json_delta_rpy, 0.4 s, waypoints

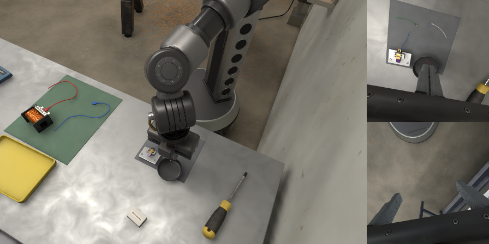R 454 54 194, 0 0 -100, 0 100 0, 110. L 440 706 71, -6 -6 -100, -71 71 0, 1. Camera 549 982 651, -23 -52 -82, -94 32 7

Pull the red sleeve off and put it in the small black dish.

{"right": {"position": {"x": 0.0, "y": 0.0, "z": -0.1}}, "left": {"position": {"x": 5.6, "y": 6.5, "z": -31.4}, "grip": 0.00}}
